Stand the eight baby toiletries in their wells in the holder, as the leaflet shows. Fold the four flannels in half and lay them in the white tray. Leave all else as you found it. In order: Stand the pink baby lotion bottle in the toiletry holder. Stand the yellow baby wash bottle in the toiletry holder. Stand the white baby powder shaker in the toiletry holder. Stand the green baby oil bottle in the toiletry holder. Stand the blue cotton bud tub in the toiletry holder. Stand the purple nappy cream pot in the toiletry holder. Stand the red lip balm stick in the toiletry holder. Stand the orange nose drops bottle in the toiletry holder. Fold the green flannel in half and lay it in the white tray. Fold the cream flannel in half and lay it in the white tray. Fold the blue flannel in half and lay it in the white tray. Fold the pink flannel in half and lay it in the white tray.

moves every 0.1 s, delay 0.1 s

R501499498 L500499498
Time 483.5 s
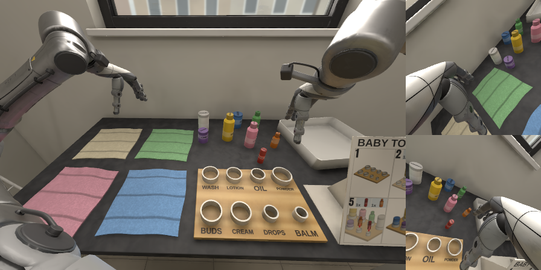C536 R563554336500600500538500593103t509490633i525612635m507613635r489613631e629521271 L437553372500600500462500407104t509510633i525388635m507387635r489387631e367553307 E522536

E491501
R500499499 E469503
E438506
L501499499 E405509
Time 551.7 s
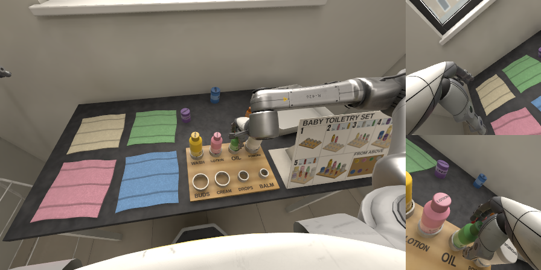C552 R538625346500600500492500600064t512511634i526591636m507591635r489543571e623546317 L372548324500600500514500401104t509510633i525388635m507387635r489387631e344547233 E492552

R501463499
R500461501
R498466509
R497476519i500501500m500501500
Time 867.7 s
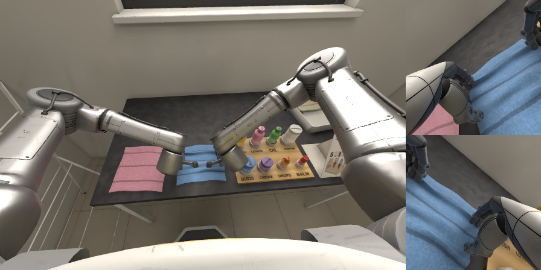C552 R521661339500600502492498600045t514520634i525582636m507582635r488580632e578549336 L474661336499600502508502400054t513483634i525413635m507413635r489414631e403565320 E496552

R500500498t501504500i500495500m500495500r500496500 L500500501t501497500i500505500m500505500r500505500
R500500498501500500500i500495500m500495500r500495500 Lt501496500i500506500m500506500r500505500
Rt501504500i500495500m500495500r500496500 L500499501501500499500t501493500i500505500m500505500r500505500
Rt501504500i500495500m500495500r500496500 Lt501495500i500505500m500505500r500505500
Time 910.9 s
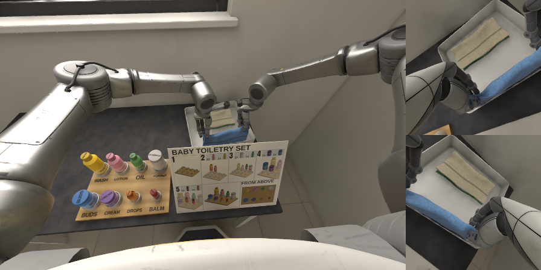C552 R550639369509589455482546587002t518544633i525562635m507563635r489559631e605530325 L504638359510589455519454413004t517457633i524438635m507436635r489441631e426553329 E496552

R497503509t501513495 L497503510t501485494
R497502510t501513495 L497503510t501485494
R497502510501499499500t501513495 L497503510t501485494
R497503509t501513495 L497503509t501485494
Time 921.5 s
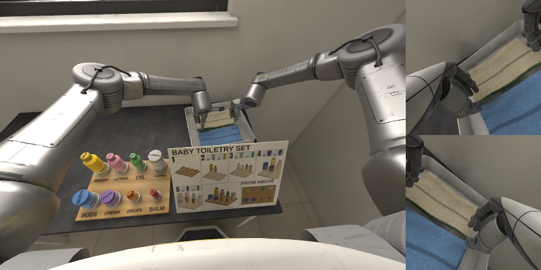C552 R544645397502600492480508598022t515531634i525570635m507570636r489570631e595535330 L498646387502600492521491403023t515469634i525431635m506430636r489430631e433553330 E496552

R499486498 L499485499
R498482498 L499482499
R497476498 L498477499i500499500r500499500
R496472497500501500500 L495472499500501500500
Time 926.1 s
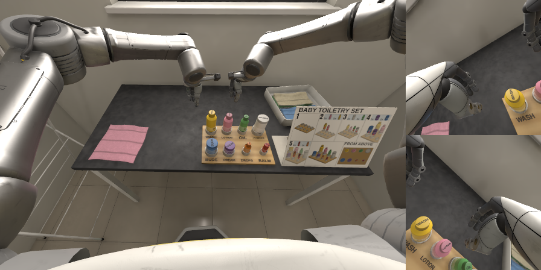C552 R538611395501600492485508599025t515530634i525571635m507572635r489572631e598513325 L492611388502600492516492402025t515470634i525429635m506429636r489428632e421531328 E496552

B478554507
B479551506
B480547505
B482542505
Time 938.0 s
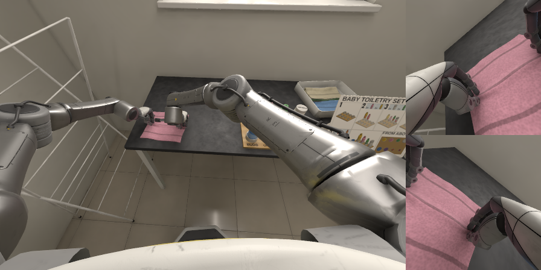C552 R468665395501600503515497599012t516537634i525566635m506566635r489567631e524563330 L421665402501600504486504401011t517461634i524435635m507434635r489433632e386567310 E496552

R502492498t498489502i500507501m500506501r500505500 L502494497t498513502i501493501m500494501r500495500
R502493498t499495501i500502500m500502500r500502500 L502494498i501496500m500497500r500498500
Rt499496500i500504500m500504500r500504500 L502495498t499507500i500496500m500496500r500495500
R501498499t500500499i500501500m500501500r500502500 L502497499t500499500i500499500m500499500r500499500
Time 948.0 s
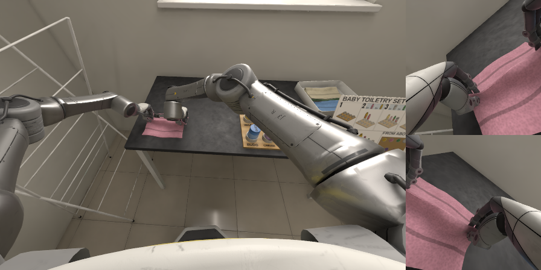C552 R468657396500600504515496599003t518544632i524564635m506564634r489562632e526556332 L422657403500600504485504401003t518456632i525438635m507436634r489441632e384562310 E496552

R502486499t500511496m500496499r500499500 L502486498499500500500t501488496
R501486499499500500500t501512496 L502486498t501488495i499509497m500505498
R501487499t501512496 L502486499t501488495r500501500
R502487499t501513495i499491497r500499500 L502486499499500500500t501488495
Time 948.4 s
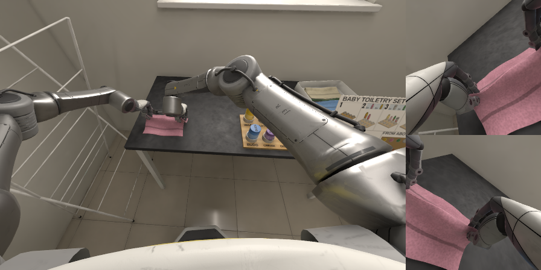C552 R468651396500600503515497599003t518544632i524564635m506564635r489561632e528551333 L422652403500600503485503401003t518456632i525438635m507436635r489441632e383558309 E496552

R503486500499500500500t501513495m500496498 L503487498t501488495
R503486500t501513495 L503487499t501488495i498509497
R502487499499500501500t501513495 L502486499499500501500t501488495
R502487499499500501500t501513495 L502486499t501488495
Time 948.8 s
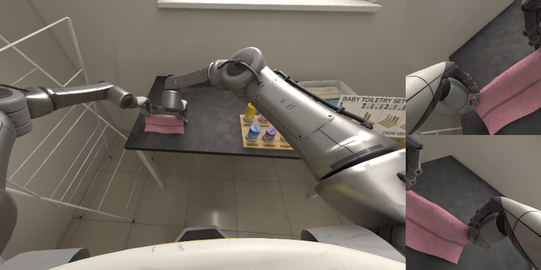C552 R469645396500600501515499599003t518544632i524564635m507564634r489560632e530547334 L422646403500600501485501401003t518456632i525438635m507436635r489442632e382555309 E496552

R502486500499500500500t501513495 L503486498499500500500t501488496
R502487500499500500500t501513495 L503487498t501488496
R502490499t501513495 L502489499499499500500t501487496
R502492499499500500500t501513495 L502491499t501487495
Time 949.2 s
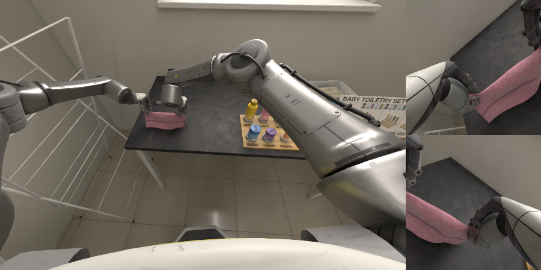C552 R469641397500600500515500599003t518544633i524564635m507564634r489560632e531544335 L423641403500600500486500401003t518456633i524438635m507436635r489442632e382552309 E496552

R502494499t501513495 L502494499t501487495
R504495500t501513495 L503495498t501487495i499510496m499505498
R507495500500499501500t501513495 L506495498499500500500t501487495
R512494500499498501500t501513495 L512494498499499500500t501487495
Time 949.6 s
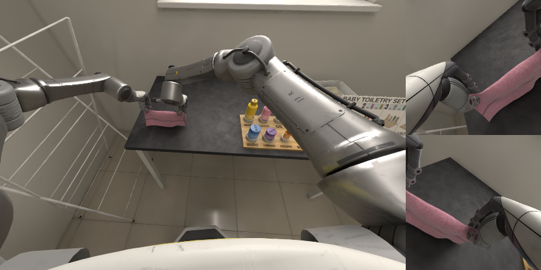C552 R470639397500600499515501599003t518544633i524564635m507564634r489560632e533542335 L423639403500600499486499401002t518456633i525438635m506436635r489442632e382550310 E496552

R518492501499498500500t501513495 L518492498499498501500t501487495i498510497
R523490502498498500500t501513495 L523490498498497501500t501487495
R527488502498497500500t501513495 L527488498498497500500t501487495
R529488502498497500500t501513495 L528488497498497501500t501487495m500506498r500501500
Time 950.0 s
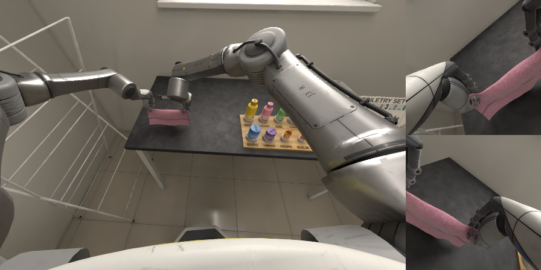C552 R479635398500600497511503599003t518544633i524564635m507564634r489560632e542537337 L432635403500600497490497401003t518456633i525438635m506436635r489442632e386547313 E496552

R529488503497497500500t501513495 L528488497498497501500t501486495
R529488503497497501500t501513495 L529487497498497500500t501486495
R529488503498497501500t501513495 L529487497498497500500t501486494i499510496
R529488501498497500500t501513495 L529488496498497501500t501486494
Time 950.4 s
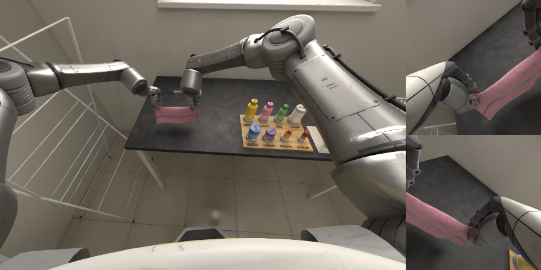C552 R490631400499600494507506600003t518544633i524563635m507564634r489560632e555533338 L443631402500600494494494400002t518456633i525438635m506437635r489443632e393543317 E496552

R529490499498496500500t501513495 L528489494498497501500t501486494
R529491497498496500500t501513495 L529490492498497500500t501486495
R529491496498497500500t501513495 L529491490499496500500t501486495
R529492495498497500500t501513495 L529492489499496500500t501486495e520492509
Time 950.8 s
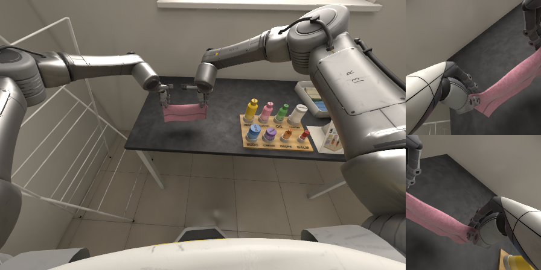C552 R503626399500600491501509600003t518544633i524563635m507564634r489560632e567529337 L456627399500600491500491400002t518456633i525439635m506437635r489443632e399539321 E496552

R529492495498497500500t501513495 L529492489498497500500t501486495
R529492495498496500500t501513495 L529492490498497500500t501486495
R529492495499496500500t501513495 L530492490499497500500t501486495
R529493495499497500500t501513495 L529492489499497500500t501486495
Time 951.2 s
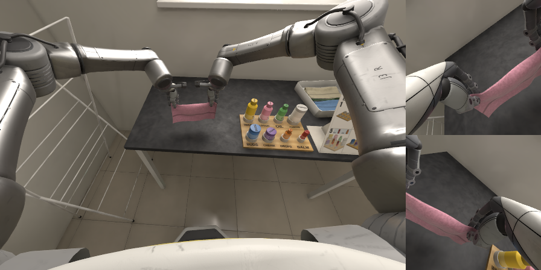C552 R516623398500599490495510599003t518544633i524563635m507564634r489560632e580526334 L469623395501599489505489401002t518456633i525439635m506437635r489443632e407535324 E496552

R528493495498497500500t501513495e522495493 L528492489498497500500t501486495r500501500
R528492494498496500500t501513495e522497493 L528492489498496500500t501486495m500506498
R527491495498496499500t501513495 L529492489499496500500t501486495
R526493495498497499500t501513495 L527493490499497500500t501485494
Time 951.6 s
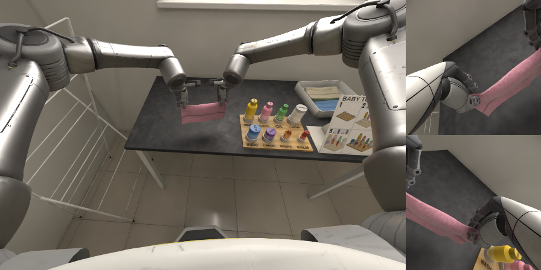C552 R527621396501599488491512599003t518544633i524563635m506564634r489560632e591523330 L480621391501599487510487401002t518456633i525439635m507437635r489443632e416533327 E496552

R522494496499498500500t501513495 L522494491499498500500t501485494i498510496
R517495497499498500500t501513495 L516495493499498500500t501485494
R510496497t501513495 L511496495t501485494
R505497498499499500500t501513495 L506498497t501485494
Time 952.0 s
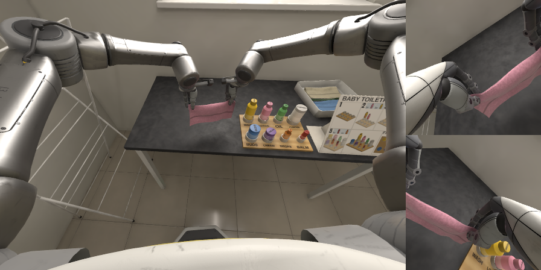C552 R535618395502599486487514598003t518544633i524563635m506564634r489560632e597523327 L489619388502599486513486402002t518456633i526439635m507437635r489444632e421532328 E496552

Rt501513495 L501499498t501485494
R500499499t501513495 L499499498t501485494
R499499498t501513495 L499499498500499500500t501485494
Rt501513495 Lt501485494
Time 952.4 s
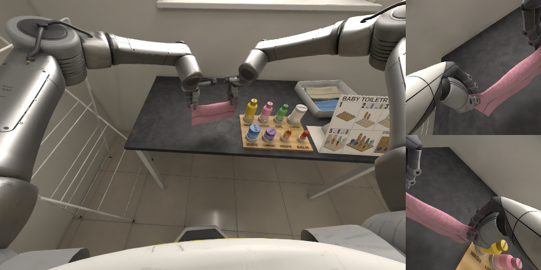C552 R537618395502599485487515598003t518544633i524563635m506563634r489560632e598523327 L490619388502599485514485402002t518456633i526439635m507437635r489444632e422532328 E496552

Rt501513495 Lt501485494
Rt501513495 Lt501485494
Rt501513495 L499499499t501485494
R498499499t501513495 L497499499t501485494
R497499499t501513495 L497500499t501485494
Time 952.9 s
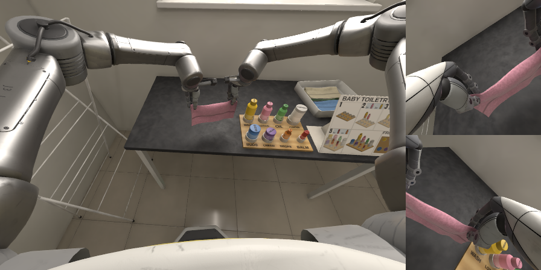C552 R536618395502599485487515598003t518544633i524563635m506563634r489560632e598523327 L490619388502599485514485402002t518456633i526439635m507437635r489444632e422532328 E496552

Rt501513495 L497500499t501485494
Rt501513495 Lt501485494
Rt501513495 Lt501485494
Rt501513495 Lt501485494
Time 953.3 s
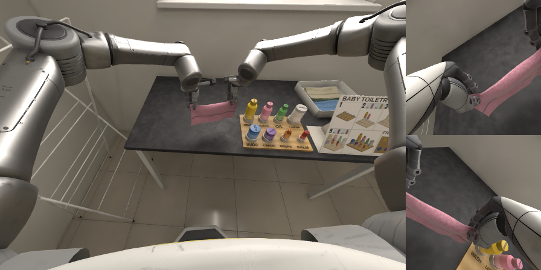C552 R536618395502599485487515598003t518544633i524563635m506563634r489560632e598523327 L489619388502599485514485402002t518456633i526439635m507437635r489444632e422532328 E496552

Rt501513495 Lt501485494
Rt501513495 Lt501485494
Rt501513495 Lt501485494
Rt501513495 Lt501485494 B501500500
Rt501513495 Lt501485494 B505500499
Rt501513495 Lt501485494 B512499498
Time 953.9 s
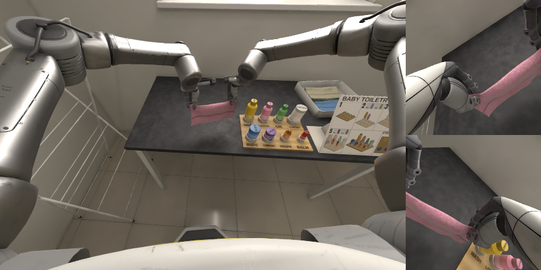C552 R536618395502599485487515598003t518544633i524563635m506563634r489560632e598523328 L489619388502599486514486402002t518456633i526439635m507437635r489444632e421532329 E496552

Rt501513495 Lt501485494 B519498497
R499501501500500500500t501513495 Lt501485494 B526497497
Rt501513495 Lt501485494 B532496496
Rt501513495 Lt501485494 B537496494
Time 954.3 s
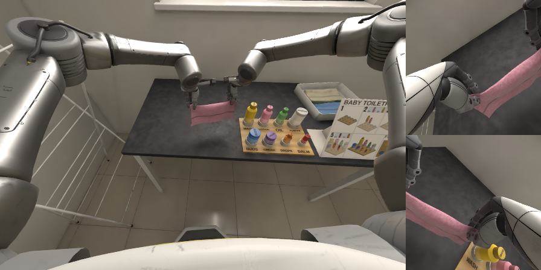C552 R536618395502599485487515598003t518544633i524563635m506563634r489560632e597523326 L489619388502599485514485402002t518456633i526439635m507437635r489444632e421532326 E496552

Rt501513495 Lt501485494 B540496494
R500499498t501513495 Lt501485494 B543496494
Rt501513495 Lt501485494 B545495493
Rt501513495 Lt501485494 B546495493
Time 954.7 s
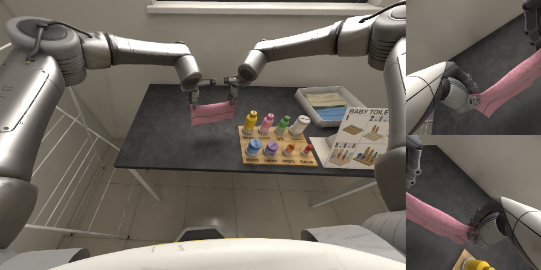C552 R536618395502599486487515598003t518544633i524563635m507564634r489560632e597523325 L489619388502599485514485402002t518456633i526439635m507437635r489444632e421532326 E496552

Rt501513495 Lt501485494 B545495493
Rt501513495 Lt501485494 B542496494
Rt501513495 Lt501485494 B539496494
Rt501513495 Lt501485494 B534496495
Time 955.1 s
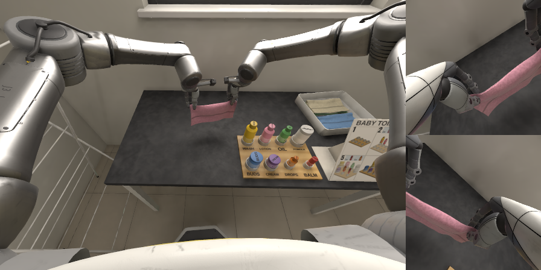C552 R536619394502599485487515598003t518544633i524563635m507564634r489560632e597523325 L489619387502599485514485402002t518456633i525439635m507437635r489444632e421532325 E496552

Rt501513495 Lt501485494 B528497496
Rt501513495 Lt501485494 B523498497
Rt501513495 Lt501485494 B516498497
Rt501513495 Lt501485494 B508499499
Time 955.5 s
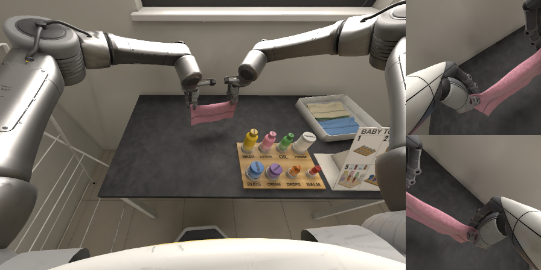C552 R536619394502599485487515598003t518544633i524563635m507564634r489560632e598522326 L489619387502599485514485402002t518456633i525439635m507437635r489444632e421532327 E496552

Rt501513495 Lt501485494 B502498500
R499497497t501513495 Lt501485494 B500494500
Rt501513495 Lt501485494 B500488499
Rt501513495 Lt501485494 B501482499
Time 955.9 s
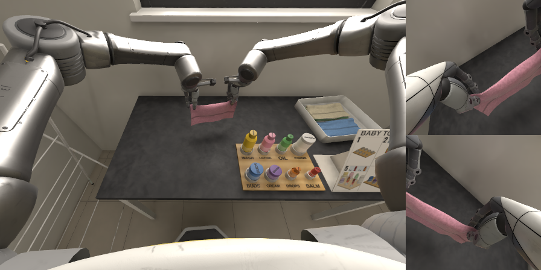C552 R536618395502599486487514598003t518544633i524563635m507564634r489560632e598523328 L490619388502599486514486402002t518456633i525439635m507437635r489444632e421532329 E496552

Rt501513495 Lt501485494 B501476498
Rt501513495 Lt501485494 B502471498
Rt501513495 Lt501485494 B503465498
Rt501513495 Lt501485494 B503460498
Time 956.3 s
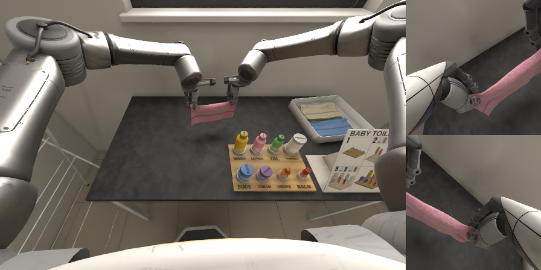C552 R536618395502599485487515598003t518544633i524563635m507564634r489560632e598523327 L489619388502599485514485402002t518456633i525439635m507437635r489444632e422532328 E496552

Rt501513495 Lt501485494 B502455497
Rt501513495 Lt501485494 B503450497
Rt501513495 Lt501485494 B504446497
Rt501513495 Lt501485494 B504443496
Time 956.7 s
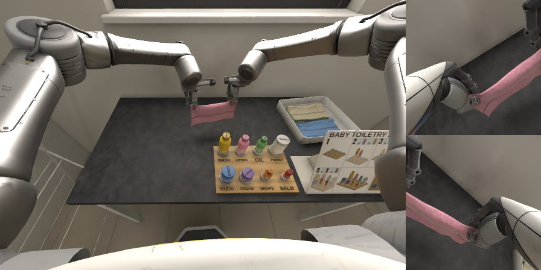C552 R536618395502599486487514598003t518544633i524563635m507564634r489560632e598523327 L489619388502599486514485402002t518456633i525439635m507437635r489444632e422532328 E496552

Rt501513495 Lt501485494 B504440496
Rt501513495 Lt501485494 B504436496
Rt501513495 Lt501485494 B504434496
Rt501513495 Lt501485494 B504432496
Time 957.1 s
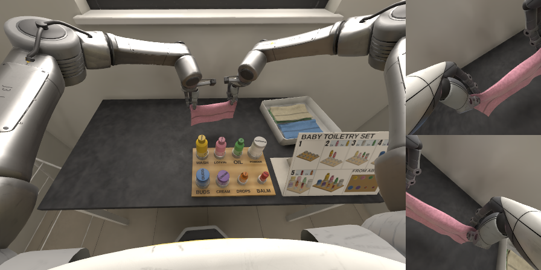C552 R536618395502599486487515598003t518544633i524563635m507564634r489560632e598523327 L489619388502599485514485402002t518456633i525439635m507437635r489444632e422532328 E496552

Rt501513495 Lt501485494 B504431495
Rt501513495 Lt501485494 B505430495
Rt501513495 Lt501485494 B505430495
Rt501513495 Lt501485494 B504431496
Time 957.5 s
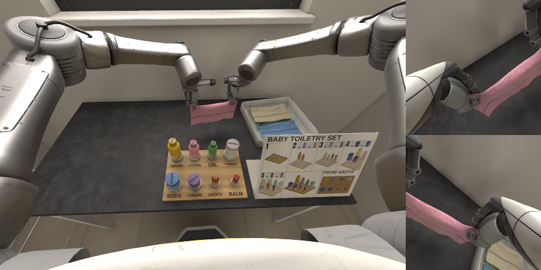C552 R536618395502599485487515598003t518544633i524563635m507564634r489560632e593523327 L489619388502599485514485402002t518456633i525439635m507437635r489444632e417532327 E496552

Rt501513495 Lt501485494 B504431496
Rt501513495 Lt501485494 B505433496
Rt501513495 Lt501485494 B504435496
Rt501513495 Lt501485494 B504436496
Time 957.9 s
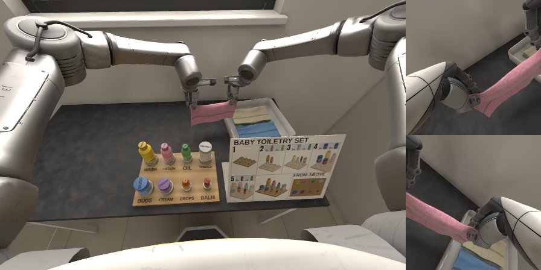C552 R536618395502599485487515598003t518544633i524563635m507564634r489560632e594523327 L489619388502599485514485402002t518456633i525439635m507437635r489444632e418532327 E496552

Rt501513495 Lt501485494 B504440496
Rt501513495 Lt501485494 B504443496
Rt501513495 Lt501485494 B503447496
Rt501513495 Lt501485494 B503452497
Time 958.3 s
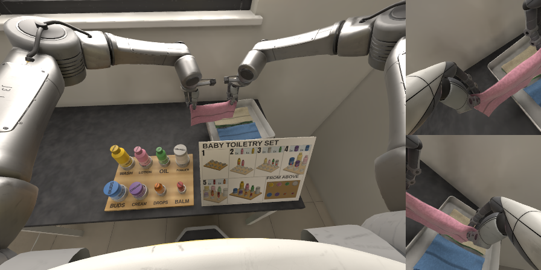C552 R536618395501599485487515598003t518544633i524563635m507564634r489560632e597523327 L489619388502599485514485402002t518456633i525439635m507437635r489444632e421532328 E496552

Rt501513495 Lt501485494 B503456497
Rt501513495 Lt501485494 B503461498
Rt501513495 Lt501485494 B502466498
Rt501513495 Lt501485494 B502471498
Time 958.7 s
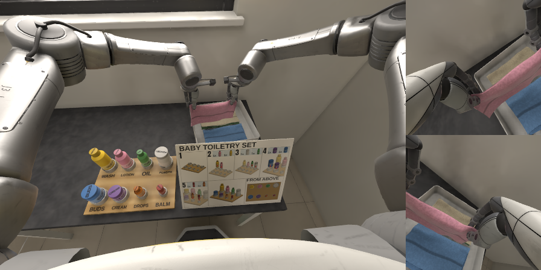C552 R536618395501599485487515598003t518544633i524563635m507564634r489560632e597523327 L489619388502599485514485402002t518456633i525439635m507437635r489444632e421532328 E496552

Rt501513495 Lt501485494 B502477499
Rt501513495 Lt501485494 B501483499
Rt501513495 Lt501485494 B500489499
Rt501513495 Lt501485494 B500495500
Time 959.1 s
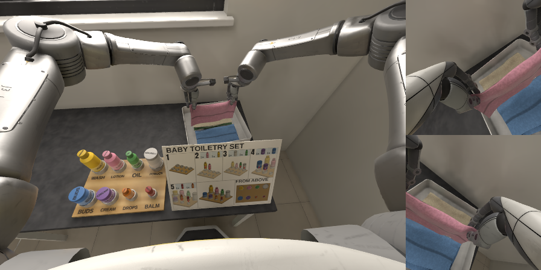C552 R535618395501599485487515598003t518544633i524563635m507564634r489560632e596523327 L489619388502599485514485402002t518456633i525439635m507437635r489444632e420532328 E496552

Rt501513495 Lt501485494
Rt501513495 Lt501485494
Rt501513495 Lt501485494
Rt501513495 Lt501485494
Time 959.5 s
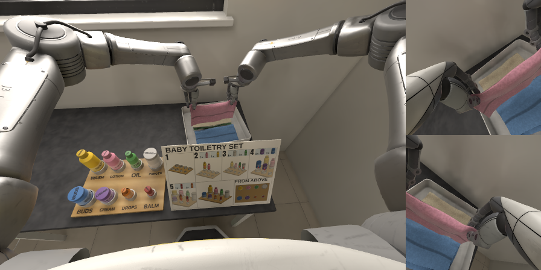C552 R536618395502599485487515598003t518544633i524563635m507564634r489560632e598523327 L489619388502599485514485402002t518456633i525439635m507437635r489444632e422532328 E496552

Rt501513495 Lt501485494
Rt501513495 Lt501485494
Rt501513495 Lt501485494
Rt501513495 Lt501485494
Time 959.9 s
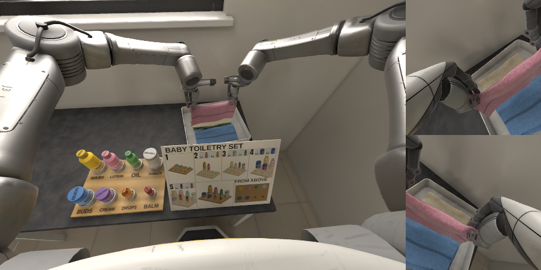C552 R536618395502599485487515598003t518544633i524563635m507564634r489560632e598523327 L489619388502599485514485402002t518456633i525439635m507437635r489444632e421532328 E496552

Rt501513495 Lt501485494
Rt501513495 Lt501485494
Rt501513495 Lt501485494
Rt501513495 Lt501485494
R500499497t501513495 L500499497t501485494
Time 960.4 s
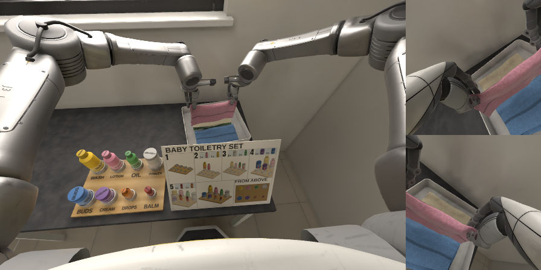C552 R536618395502599485487515598003t518544633i524563635m507564634r489560632e598523327 L489619388502599485514485402002t518456633i525439635m507437635r489444632e421532328 E496552

R500500496499500500500t501513495 L501500495499500500500t501485494
R502502494498499500500t501513495 L502502492498499500500t501485494
R503503491498498499500t501513495 L503503490498499499500t501485494
R504504489497498499500t501513495 L504504487497499499500t501485494
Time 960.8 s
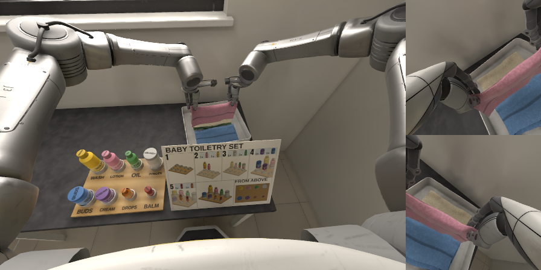C552 R537620392503599483485517597003t518544633i524563635m507564634r489560632e599523327 L490620384503598483515483403002t518456633i525439635m507437635r489444632e422532328 E496552

R504505487496499499500t501513495 L505505485496498499500t501485494
R505506486496498499500t501513495 L506506483496498499500t501485494
R506506486496498499500t501513495 L506505483496498499500t501485494
R506506486496498499500t501513495 L506505484496498499500t501485494
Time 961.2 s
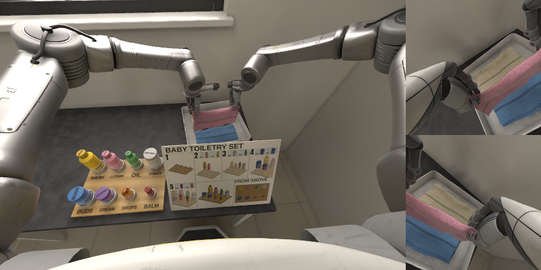C552 R540623386504597477483523596003t518544633i524563635m507563634r489560632e601524326 L493623378505597477518476405002t517456633i525439635m507437635r489444632e422534329 E496552

R505506486496498499500t501513495 L506506484496499499500t501485494
R504506487496498499500t501513495 L505507484496499500500t501485494
R503507487496499499500t501513495 L504507485496499500500t501485494
R504509486495500499500t501513495 L504508486496499499500t501485494
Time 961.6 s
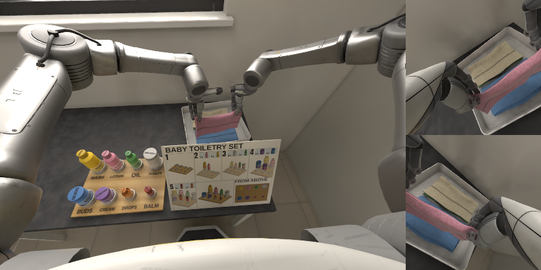C552 R542626382506596472481528594003t518544633i524563635m507563634r489560632e603526325 L496626372505596472519472406002t517456633i525439635m507437635r489444632e424536329 E496552

R504510486495500499500t501513495 L504509487496500499500t501485494
R503510487496500499500t501513495 L504510487496500499500t501485494
R503509488497500500500t501513495 L503510487496500499500t501485494
R502509489497500500500t501513495 L502510489496500499500t501485494
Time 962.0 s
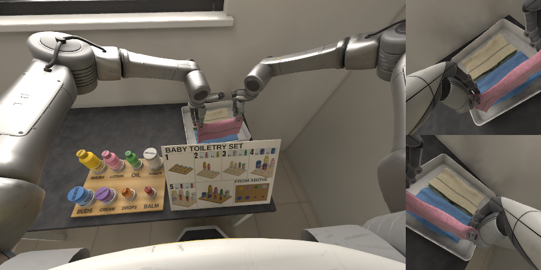C552 R544630376507594466481534592003t518544633i524563635m507563634r489560632e605528324 L498630366507594466519466408002t517456633i525439635m507437635r489444632e424539329 E496552

R501509491497500499500t501513495 L501509492t501485494
R500508495t501513495 L500507495499500499500t501485494
R500505497499500500500t501513495 L500505497499500499500t501485494
R499502498t501513495 L499503498t501485494
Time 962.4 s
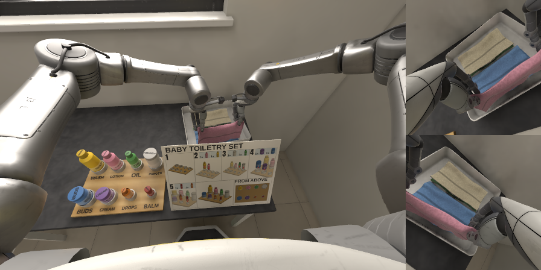C552 R545634374507593463482537591003t518544633i524563635m507563634r489560632e605530325 L499634364508593463519463409002t517457633i525439635m507437635r489444632e425542329 E496552

R499500498t501513495 Lt501485494
Rt501513495 L499499499t501485494
Rt501513495 Lt501485494
Rt501513495 Lt501485494
